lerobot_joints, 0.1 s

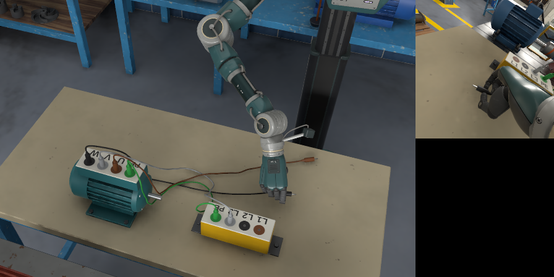R joints 54 40 -81 84 39 -39 59, 605 -96 31, -2 22 -97, 99 10 0, 2, tips 18 34 106, 18 58 108, 6 44 66, -10 42 59, -22 41 53. Torso joints 844. Base. Camera 1426 -138 1163, -65 -15 -75, -22 97 0
{"j1.pos": 53.5, "j2.pos": 39.9, "j3.pos": -81.2, "j4.pos": 84.1, "j5.pos": 39.2, "j6.pos": -38.6, "j7.pos": 59.0, "grip.pos": 3, "thumb_x.pos": 17.6, "thumb_y.pos": 33.6, "thumb_z.pos": 106.2, "index_x.pos": 18.2, "index_y.pos": 58.2, "index_z.pos": 108.4, "middle_x.pos": 6.3, "middle_y.pos": 44.0, "middle_z.pos": 66.1, "ring_x.pos": -10.0, "ring_y.pos": 41.6, "ring_z.pos": 58.8, "little_x.pos": -21.6, "little_y.pos": 40.6, "little_z.pos": 53.1, "t1.pos": 843.6, "forward.pos": 0.0, "left.pos": 0.0, "turn_left.pos": 0.0}

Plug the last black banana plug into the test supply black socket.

{"j1.pos": 54.0, "j2.pos": 39.7, "j3.pos": -81.5, "j4.pos": 84.2, "j5.pos": 39.0, "j6.pos": -39.2, "j7.pos": 58.5, "grip.pos": 0, "thumb_x.pos": 17.6, "thumb_y.pos": 36.6, "thumb_z.pos": 104.2, "index_x.pos": 19.2, "index_y.pos": 52.2, "index_z.pos": 105.4, "middle_x.pos": 6.3, "middle_y.pos": 43.9, "middle_z.pos": 66.1, "ring_x.pos": -10.3, "ring_y.pos": 41.9, "ring_z.pos": 58.6, "little_x.pos": -20.9, "little_y.pos": 40.3, "little_z.pos": 52.3, "t1.pos": 843.6, "forward.pos": 0.0, "left.pos": -0.1, "turn_left.pos": 0.0}
